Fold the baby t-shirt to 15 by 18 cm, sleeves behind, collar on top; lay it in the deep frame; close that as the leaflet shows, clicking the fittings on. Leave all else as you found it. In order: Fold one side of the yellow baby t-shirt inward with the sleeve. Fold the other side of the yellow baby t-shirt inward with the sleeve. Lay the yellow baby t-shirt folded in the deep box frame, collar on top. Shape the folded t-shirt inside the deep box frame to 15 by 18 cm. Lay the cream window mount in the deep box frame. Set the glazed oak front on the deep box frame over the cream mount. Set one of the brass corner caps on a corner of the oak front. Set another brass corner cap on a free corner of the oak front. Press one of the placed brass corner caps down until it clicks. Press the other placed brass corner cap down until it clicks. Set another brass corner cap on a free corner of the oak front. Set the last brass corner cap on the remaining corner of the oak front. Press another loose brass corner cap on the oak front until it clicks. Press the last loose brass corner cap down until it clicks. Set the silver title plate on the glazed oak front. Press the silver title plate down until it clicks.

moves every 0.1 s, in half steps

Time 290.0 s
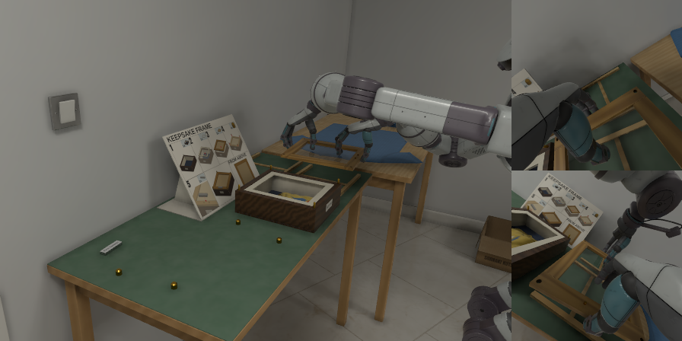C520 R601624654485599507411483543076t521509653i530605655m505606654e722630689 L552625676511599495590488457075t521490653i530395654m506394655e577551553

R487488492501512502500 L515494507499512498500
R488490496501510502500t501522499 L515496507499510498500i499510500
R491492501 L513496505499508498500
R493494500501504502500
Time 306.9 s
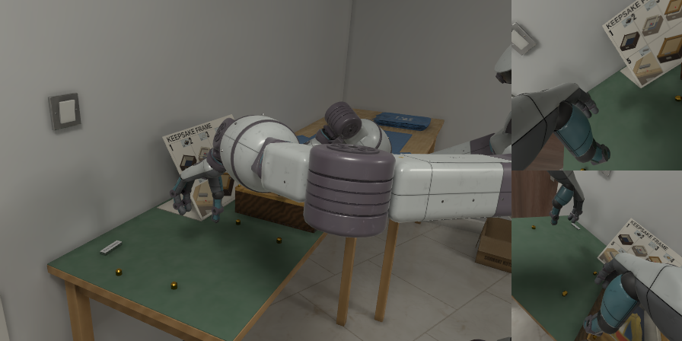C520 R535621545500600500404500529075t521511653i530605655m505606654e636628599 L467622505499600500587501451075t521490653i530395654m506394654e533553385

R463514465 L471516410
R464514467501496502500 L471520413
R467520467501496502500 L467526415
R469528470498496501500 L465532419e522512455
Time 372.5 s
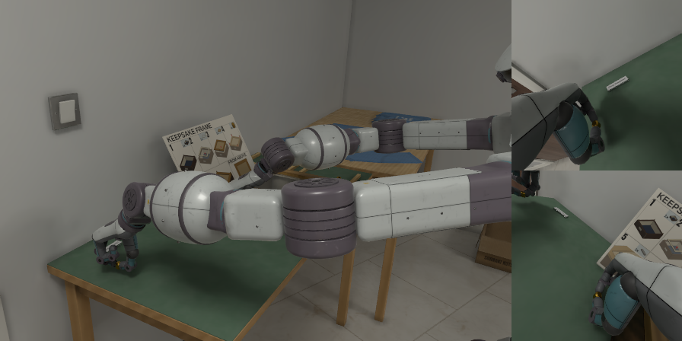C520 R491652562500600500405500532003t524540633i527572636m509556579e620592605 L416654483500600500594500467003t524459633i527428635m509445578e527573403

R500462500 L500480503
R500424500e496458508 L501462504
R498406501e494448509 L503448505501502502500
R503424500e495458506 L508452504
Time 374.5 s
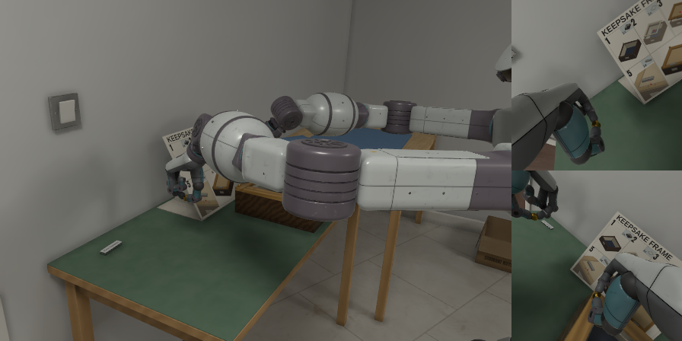C520 R498623580500600500404500529003t525540633i527571635m509556579e629578616 L455623524500600500584500445003t524459633i527428635m509445578e527557405

R523500557e538496527 L550502570500508500500
R524498562500498500500 L547500570500508500500
R526498565 L547498570500508500500e494494543
R526500565500498500500 L549498573500508500500e495492548
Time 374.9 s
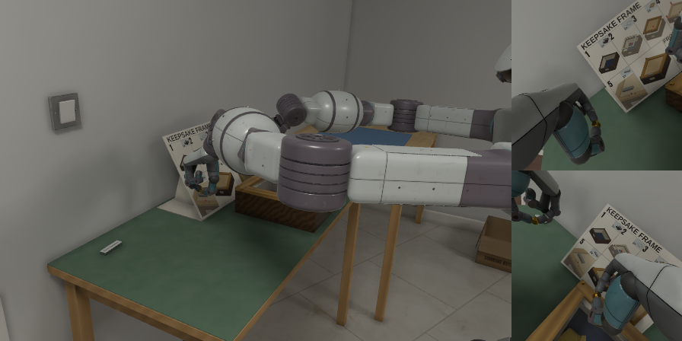C520 R503623592500600500404500528003t525540633i527571635m509556579e637577621 L465623538500600500580500441003t524459633i527428635m509445578e525557413

R528498568500498500500 L548498571500508500500e494496551
R528498568 L546498573502508499500e495496552
R528502568499498498500 L545500571500508500500
R527498569 L542496570500508500500
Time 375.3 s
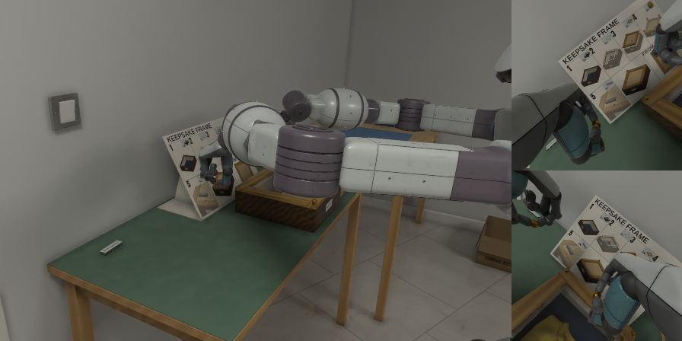C520 R509623606500600500404500527003t525540633i527571635m509556579e645577625 L474623553500600500577500436003t524459633i527428635m509445578e524556423

R528502571500498500500e540498518 L542502570500506500500
R529500575e540496518 L542502573500506500500
R531500586500498500500e543496519 L546502580500506500500
R536504592500498500500e544504518 L549506583500506500500
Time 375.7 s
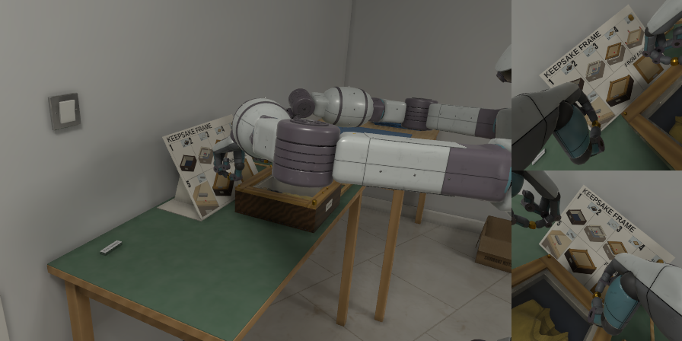C520 R515623622500600500403500525003t525540633i527571635m509556579e653577629 L483623568500600500574500433003t524459633i527428635m509445578e524556436

R534506593e540502516 L546508580
R530510581e535504512 L538512568501504502500
R521522554500498500500e522510507 L526528543
R510532527e514514502 L513538522502504499500
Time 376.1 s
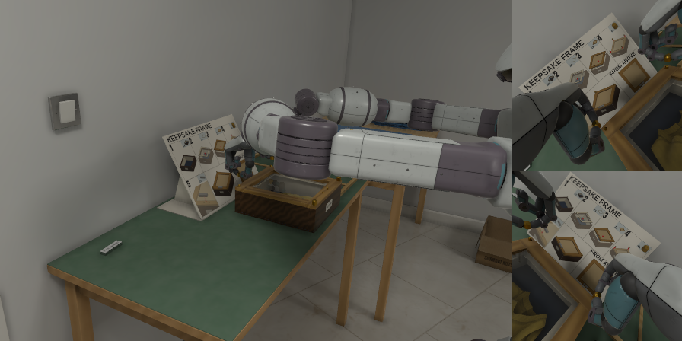C520 R520626637500600500403500524003t525540633i527571635m509556579e660578632 L490627580499600500573500431003t524459633i527428635m509445578e526558448

R501526509e506508501 L503530508
Rt499505498
hold
hold
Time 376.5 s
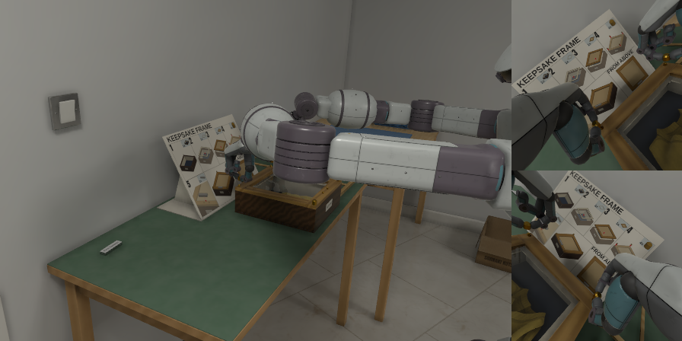C520 R520628637500600500403500524003t524540633i527571635m509556579e660579632 L490630581500600500572500431003t524459633i527428635m509445578e526560449

R502500499
hold
hold
hold
hold
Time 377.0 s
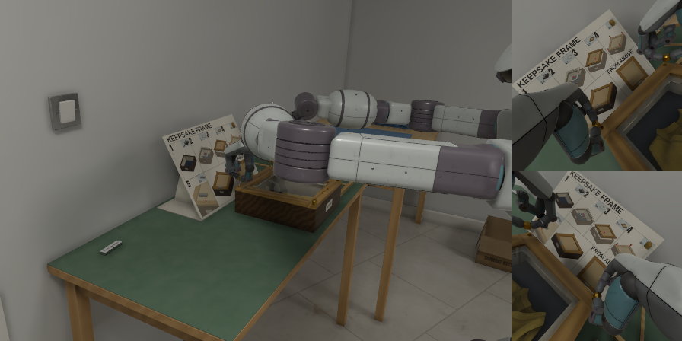C520 R520629637500600500403500524003t524540633i527571635m509556579e660579632 L490630581500600500572500431003t524459633i527428635m509445578e526560449

R498504501 L500504500
R497508502 L497508500
R495510503 L496512501
R496508505 L494512502
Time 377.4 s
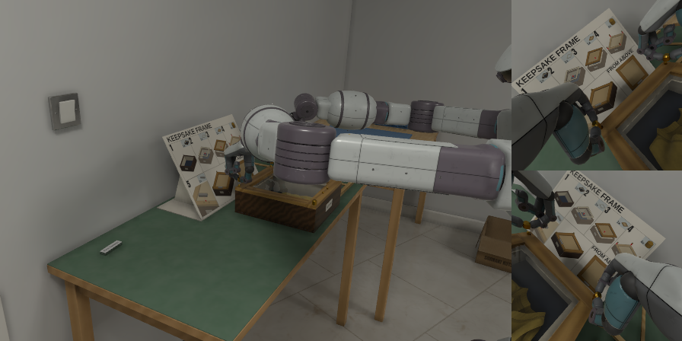C520 R520630638500600500403500524003t524540633i527571635m509556579e660580631 L490631581500600500572500431003t524459633i527428635m509445578e526561449

R496508505 L497512502
R498508504 L497510502
R498506501 L498506501
hold
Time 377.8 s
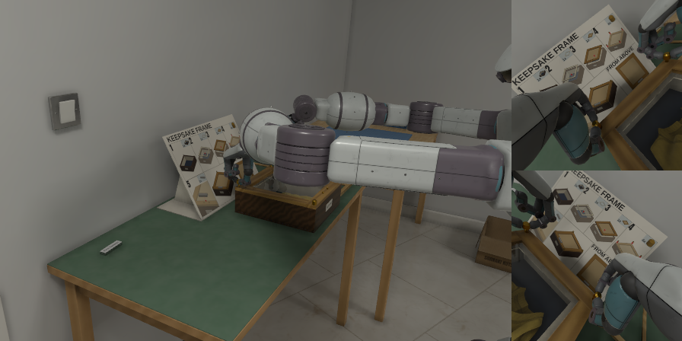C520 R519631638500600500403500524003t524540633i527571635m509556579e659581631 L489633581500600500572500431003t524459633i527428635m509445578e526562450

hold
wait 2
L501502502
R500500503 L501504502
hold
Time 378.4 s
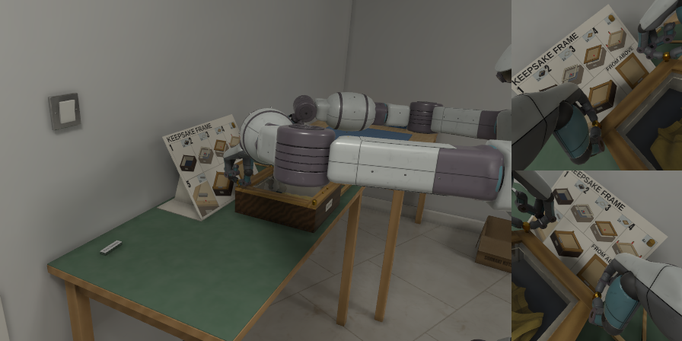C520 R519631638500600500403500524003t524540633i527571635m509556579e659581631 L489633582500600500572500431003t524459633i527428635m509445578e526562450

hold
Rt502505498i500496498
hold
hold
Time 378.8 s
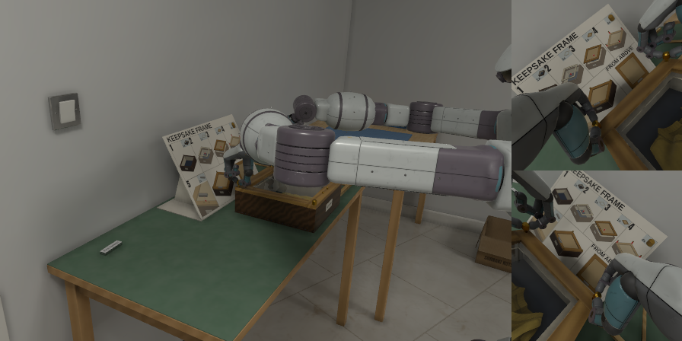C520 R519631639500600500403500524003t524540633i527571635m509556579e659581631 L489634582500600500572500431003t524459633i527428635m509445578e526562450

L500502500
hold
L500504500
L500504500
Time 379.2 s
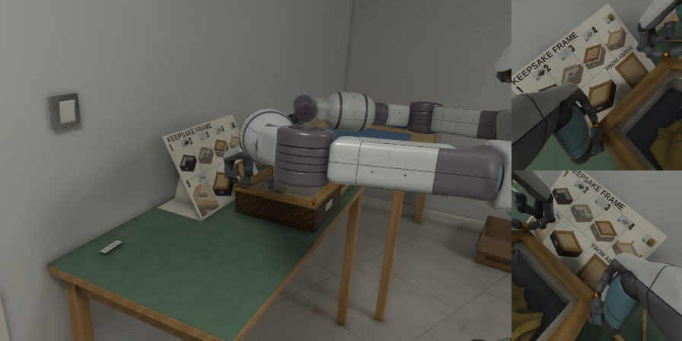C520 R519631639500600500403500524003t525540633i527571635m509556579e659581631 L489634582500600500572500431003t524459633i527428635m509445578e526563450

L502506499
L500506500
hold
L500504500e501494504
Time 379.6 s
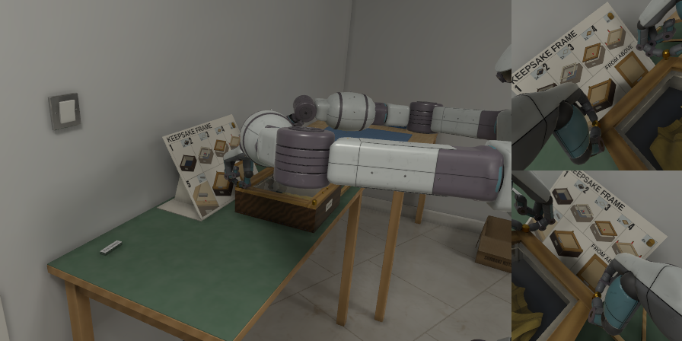C520 R519631639500600500403500524003t525540633i527571635m509556579e659581631 L489635582500600500572500431003t524459633i527428635m509445578e526563450

L500504500
L500504500
L500506500
L500504500
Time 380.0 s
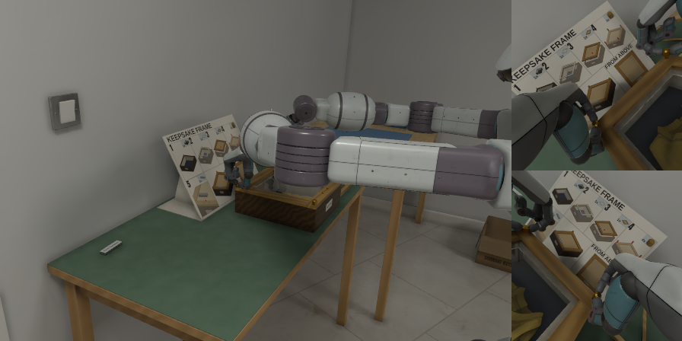C520 R519631639500600500403500524003t525540633i527571635m509556579e659580631 L489636581500600500572500431003t524459633i527428635m509445578e526563450

L500506500t502496499
hold
L500500500
hold
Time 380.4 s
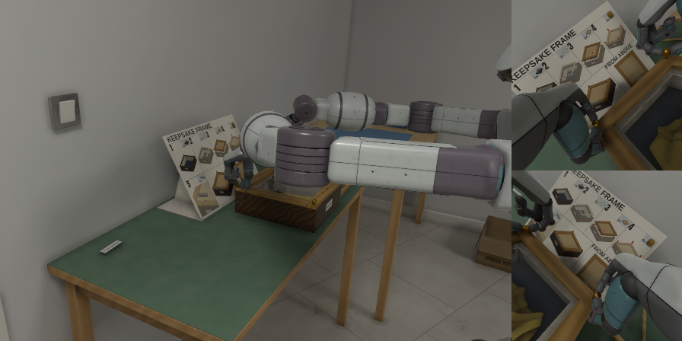C520 R519631639500600500403500524003t525540633i527571635m509556579e659580631 L489636581500600500572500431003t525459633i527428634m509445578e526563450

hold
hold
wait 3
R500502500
R500504500
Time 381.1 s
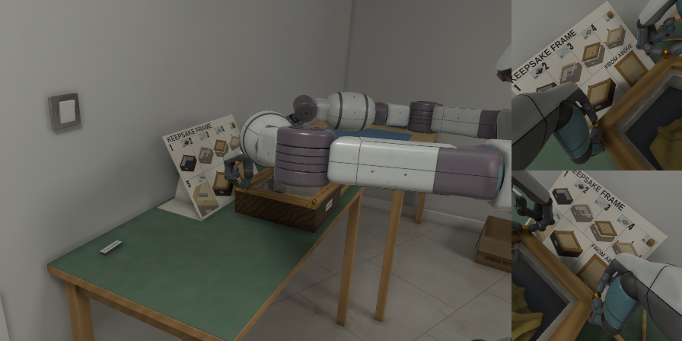C520 R519632639500600500403500524003t525540633i527571635m509556579e659580631 L489636581500600500572500431003t525459633i527428634m509445578e526563450

hold
R500504500
R500506500
R500506500
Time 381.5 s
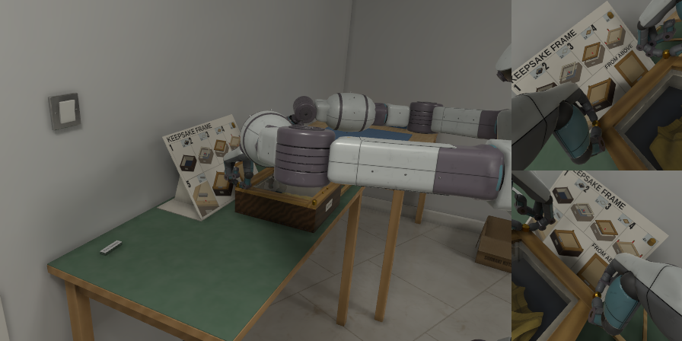C520 R519632639500600500403500524003t525540633i527571635m509556579e659581631 L489636581500600500572500431003t525459633i527428634m509445578e526563450

R500506500
hold
R500506500
hold
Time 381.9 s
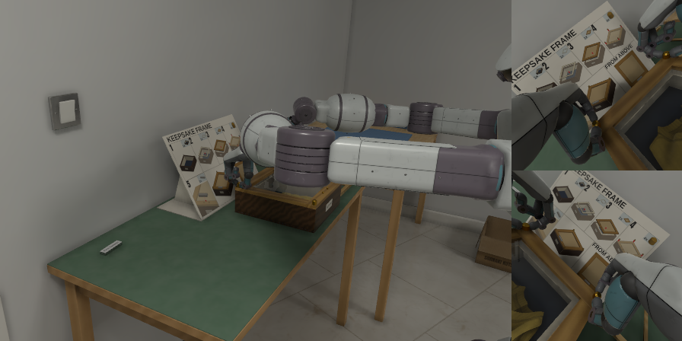C520 R519633639500600500403500524003t525540633i527571635m509556579e659581631 L489636581500600500572500431003t525459633i527428634m509445578e526563450

R498506501
R498504501
hold
R500500500
hold
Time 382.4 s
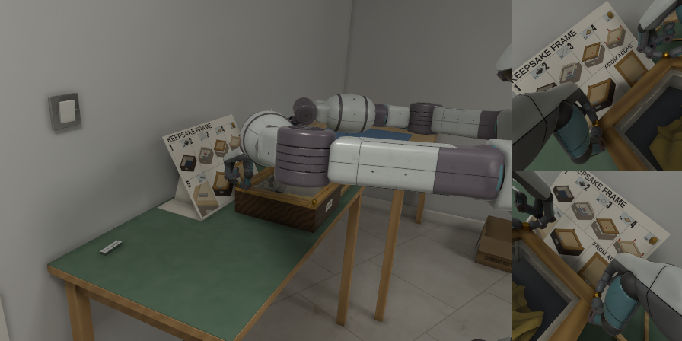C520 R519634639500600500403500524003t525540633i527571635m509556579e659582631 L489636581500600500572500431003t525459633i527428635m509445578e526563450

L500500500
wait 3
Rt500503499i501498499 Lt500498499i500502499
Rt500501500i500499500 Lt500499500i500501500
Rt500499500i500501500 Lt500501500i500499500
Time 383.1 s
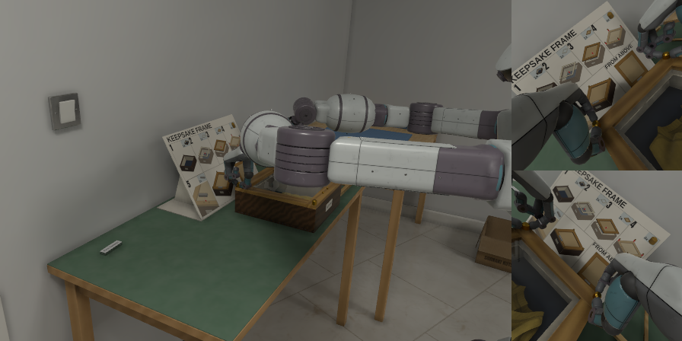C520 R519634639500600500403500524004t525539633i527572635m509556579e659582631 L489636581500600500572500431003t525460633i527427635m509445578e526563450

hold
Rt500499500i500501500 Lt500501500i500499500
Rt500499500i500501500 Lt500502500i500499500
Rt500496500i499504500 Lt500504500i499497500
Li500497500
Rm500500501 Lt500501500i500497500m500501502
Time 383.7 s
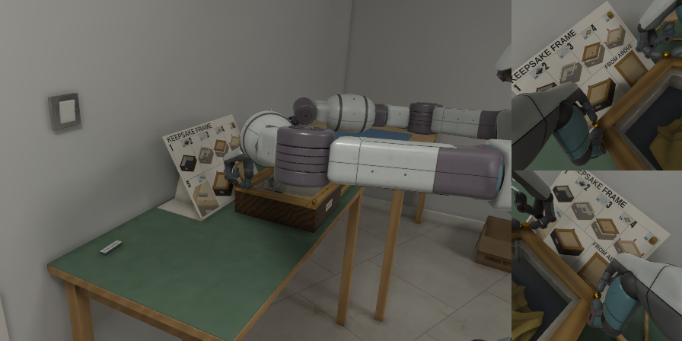C520 R519634639500600500403500524010t525535633i526576635m509556579e659582631 L489636581500600500572500431009t525463633i526424635m509445578e526563450

Rt500501500i500503500m500499506 Lt500499500i500498500m500501507
Rt500503500m500498509 Lm500501511
Rm500498509 Lt499499500m500500510
Rm500500507 Lm500500507
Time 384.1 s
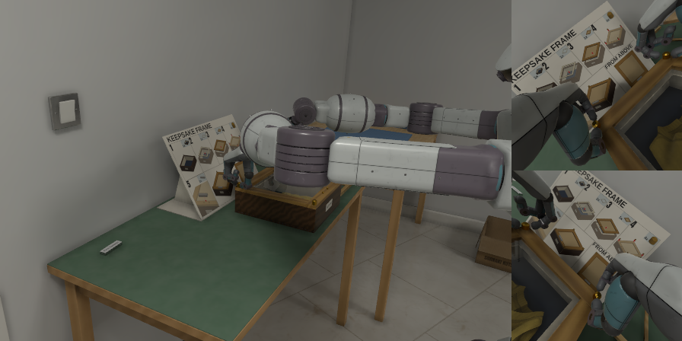C520 R519634639500600500403500524009t525537633i526578635m509554587e659582631 L489636581500600500572500431008t525463633i526422635m509446588e526563450

Rm500501505 Lm500500504
hold
Rm500500502
hold
hold
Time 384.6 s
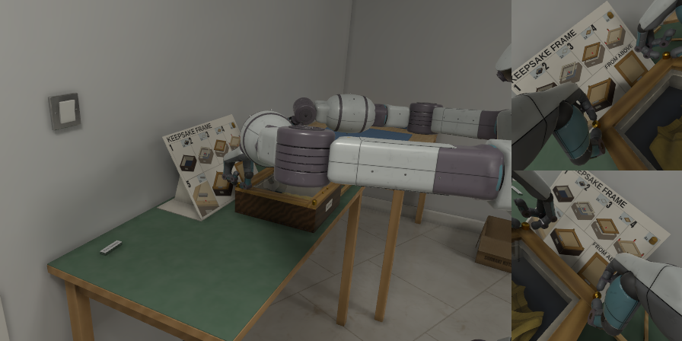C520 R519634639500600500403500524009t525537633i526579635m509554593e659582631 L489636581500600500572500431008t524462633i526422635m509446592e526563450

R500494500 L500494500
R500488500 L501488502
R500484500 L501482502
R502486499 L503482500
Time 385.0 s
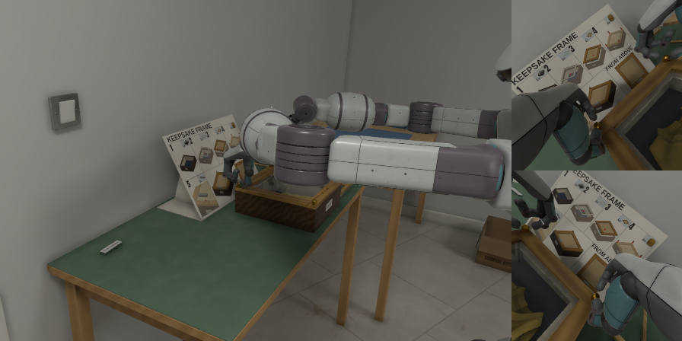C520 R519631639500600500403500524009t525538633i526579635m509554593e659581631 L489633582500600500572500430008t524462633i526422635m509446592e526562450

R502486499 L502484499
R502486499 L502486499
R500490500 L500490500
hold
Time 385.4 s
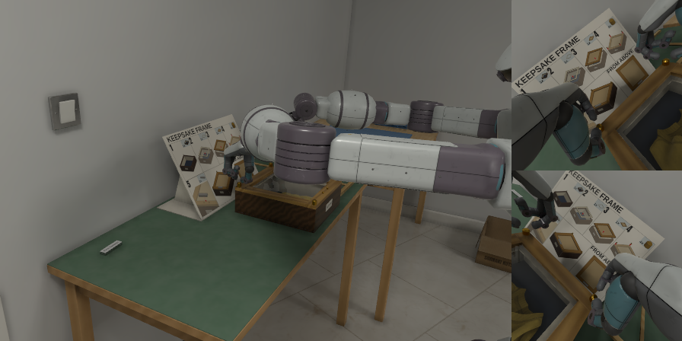C520 R520629638500600500403500524009t525538633i526579635m509554593e659580631 L489631582500600500572500431008t524462633i526422635m509446592e526561450

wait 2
Rt499503500i500497500 Lt500497500i500503500
Rt499505500i500495500 Lt500495500i500504500
Li500504500
Rt500504500i500495500 Lt500497500i500504500
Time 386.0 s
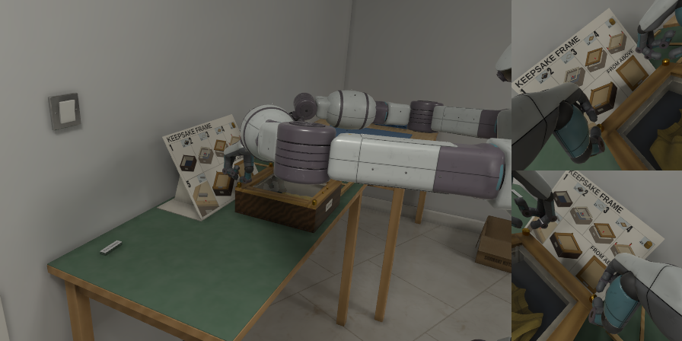C520 R520629638500600500403500524004t524541633i527575635m509554593e659580631 L489631582500600500572500431004t524459633i527425635m509446592e526561450

Ri500495500 Lt500497500i500504500
Rt500503500 Li500504500
Rt500503500i500495500 Lt500497500i500505500
Rt500504500i501495500 Lt500496500i500505500
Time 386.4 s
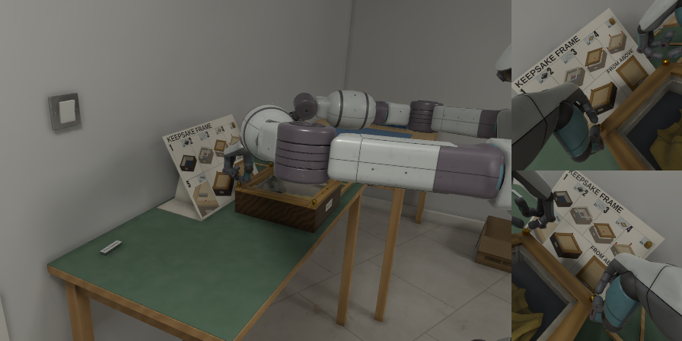C520 R520629638500600500403500524000t524545633i527570635m509554593e659580631 L489631582500600500572500431000t524456633i527430635m509446592e526561450

Rt500504500 Li500505500
Rt500504500i500497500 Lt500496500i500504500
Rt500504500 Lt500496500i500502500
Rt500501499i500498499 Lt500496500
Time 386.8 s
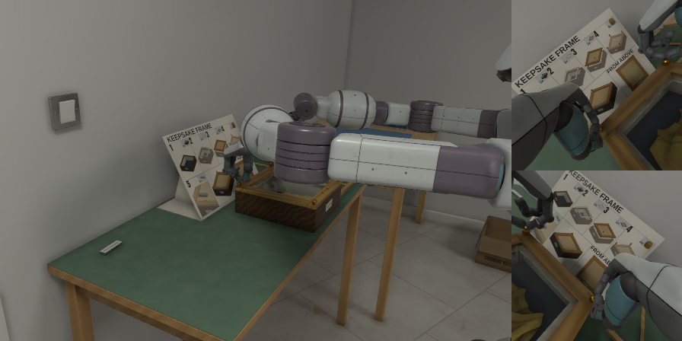C520 R520629638500600500403500524000t524548634i528566636m509554593e659580631 L489631582500600500572500431000t524452634i528434636m509446592e526561450

Rt501502498i501497498m500500498 Lt500499499i500502499
Rm500500496 Lt501499499i501503499m500500497
Lm500500496
Rt500502499m500500496
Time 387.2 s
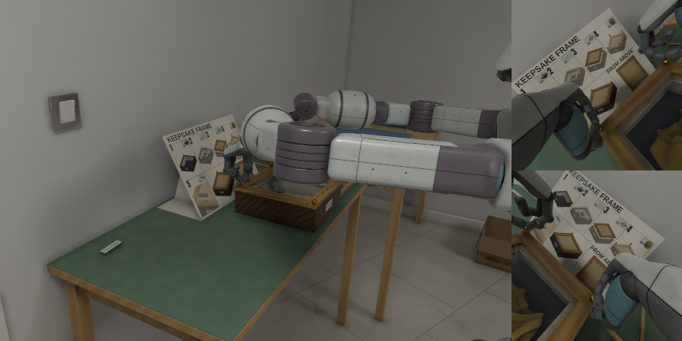C520 R520629638500600500403500524000t524549633i528565635m509554589e659580631 L489631582500600500572500431000t524452633i528435636m509446589e526561450

Rm500500497 Lt500498499i500502499m500500497
Rm500500497 Lm500500497
hold
hold
L500504500
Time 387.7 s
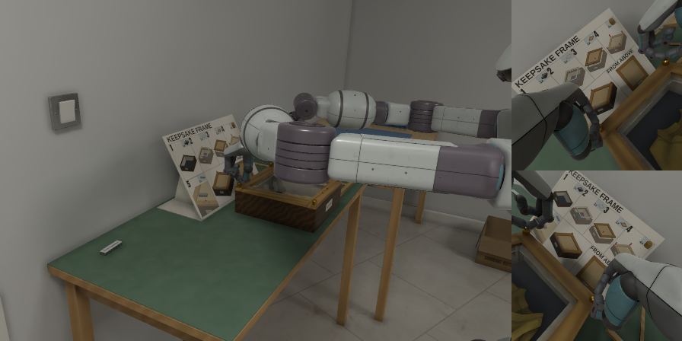C520 R520629638500600500403500524000t524549633i528565635m509554586e659580631 L489631582500600500572500431000t524452633i528435636m509446586e526561450

L500512500
L500518500
Rt500501499 L500518500
R500500500 L500522500t500497499i500503499
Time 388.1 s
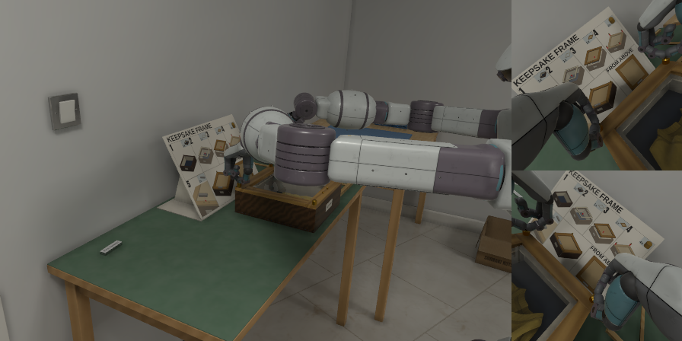C520 R520629638500600500403500524000t524549633i528565635m509554586e659580631 L489632582500600501572501431000t524452633i528435635m509446586e526562450

L500526500t501495498i501505498m500499498
Ri500499500 L500528500t501493497i501506497m500500497
L500532500i501506498m500500496
L502532499m500500496
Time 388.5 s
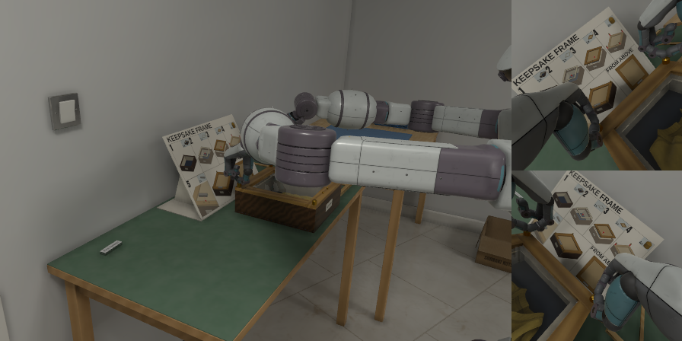C520 R520629638500600500403500524000t524548633i528565635m509554586e659580631 L489633582500600501572501431000t524451632i528436633m509446583e526563450

L500534497
L502534499m500499497
L502536499m500499498
hold
L502538499
Rt500502499i500498499
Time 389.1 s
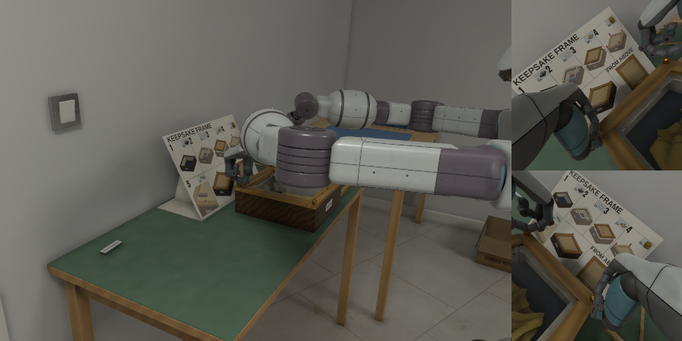C520 R520629638500600500403500524000t524548633i528565635m509554586e659580631 L489633582500600502572501431000t524451631i528436633m509444579e526563450

hold
hold
L502540499
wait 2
R495510503
R495518503
R497522502
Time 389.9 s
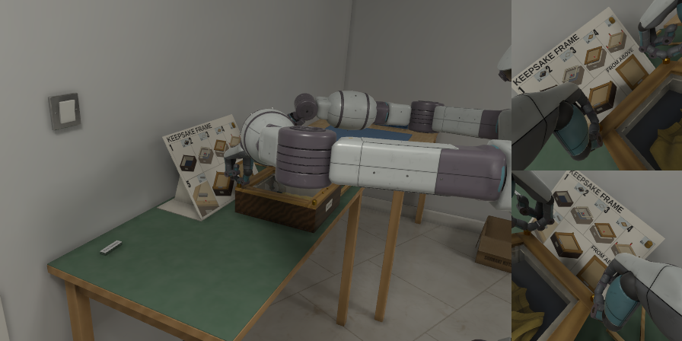C520 R520630638500600500403500524000t524548633i528565635m509554586e659580631 L489633582500600502572502431000t524451631i528436633m509444579e526563450

R497522502
R497524502i500499500
R497528502
R498532504t501504499i501497499
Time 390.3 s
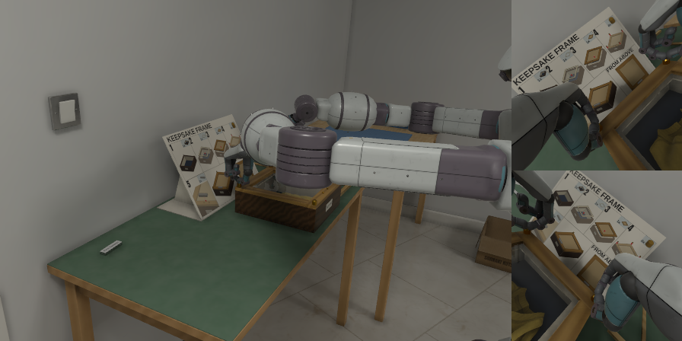C520 R520631638499600500403499524000t524548632i528564634m509554586e659581631 L489633582500600502572502431000t524451631i528436633m509444579e526563450

R498534504t501506498i501494498m500500498
R498536504t501507498m500500496
R500538503
R500540503m500500496
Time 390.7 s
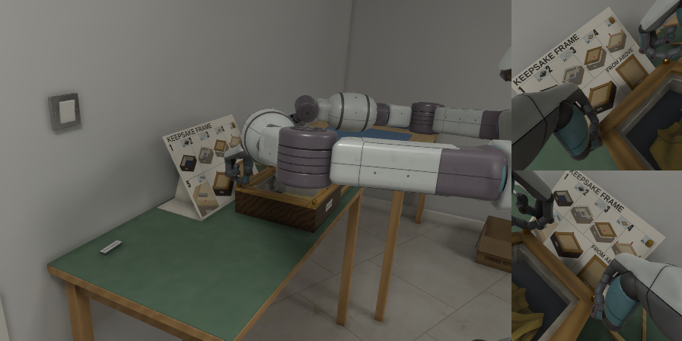C520 R520631638499600500403499524000t524549631i528564633m509554582e659582631 L489633582500600502572502431000t524450631i528435633m509444579e526563450

Rm500501497
R500542503
hold
Rm500501499
hold
R500544503
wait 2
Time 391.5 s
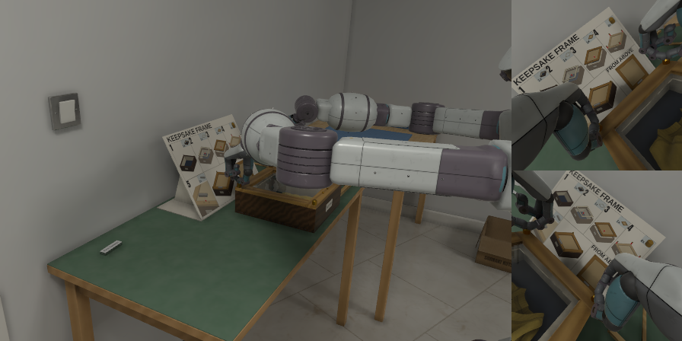C520 R520631638498600500403498524000t524549631i528564633m509556579e660582631 L489633582500600502572502431000t524450631i528435633m509444579e526563450

hold
R500524503 L500520500
R500502503 L500498500
R498482501 L500478500
R498466501 L500462500
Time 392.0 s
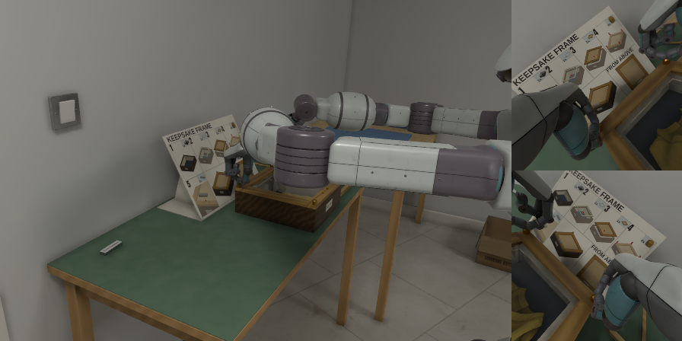C520 R520630638500600500403500524000t524549633i528564634m509556579e660581631 L489632582500600500572500431000t524451633i528436635m509444579e526562449

R502468499 L502466499e500478497
R503484498 L503484498
hold
R497502502
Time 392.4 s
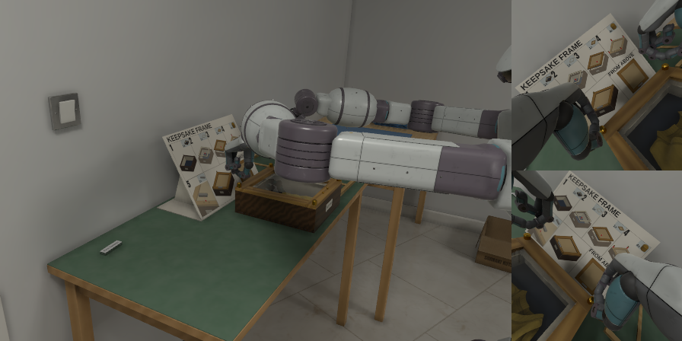C520 R520626638500600500403500524000t524549633i528564635m509556579e659580631 L490627581500600501572500431000t524451633i528436635m509444579e526559449

hold
Lt501495498i501504498m500499498
R504496499t501504498i500496498m500500499e504488502 L498496494t501499499i501501499
R520474498500496500500t501499499i500503500m500499502e520482508 L487472475500496500500t501504499i500495500m500500501
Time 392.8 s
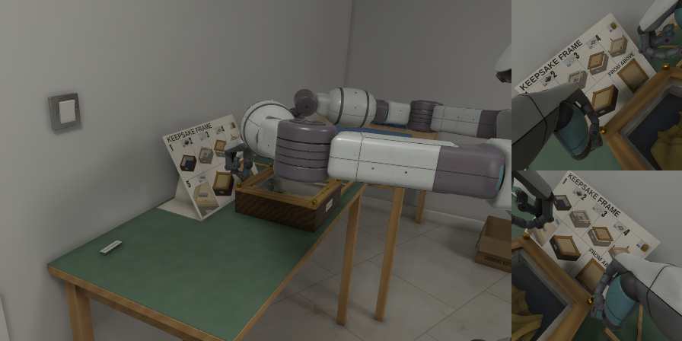C520 R520626638500600500403500524000t524549633i528564635m509556579e659579631 L489627582500600500572500431000t524451633i528436635m509444578e526559449

R538450495500490500500t501490501i499513501m500500507 L473450451500494500500t500513502i498485501m500503509
R553454492500488500500t500483501i498520501m500498513 L464454432500492500500t500518502i498479501m500501509
R559474490500486500500m500499511 L461478424500492500500t500516502i498483500m500501512
R559492493499484498500m500499508 L455498422499490498500t500509500e497494436
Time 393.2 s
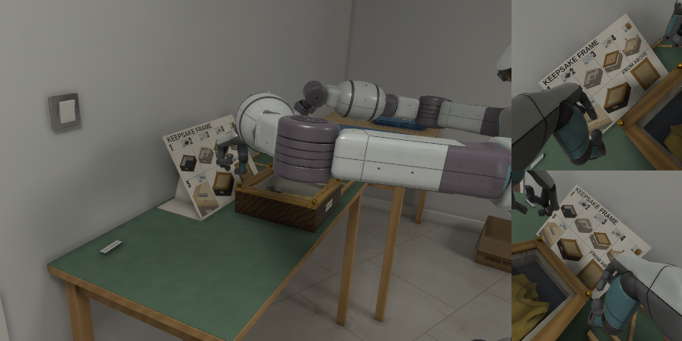C520 R528618637500600501402500518009t524538633i527579636m509554588e669576635 L484619571500600501575501434012t524465634i527419636m509446586e525556438

R558498496497484500500 L449504421499490498500t500502499i499498500m500500506
R561498496497484500500 L448502419500490500500
R564500494499484498500t501500500i500499500 L448506416498490501500
R559498493499484498500 L447500418500490500500e502498440
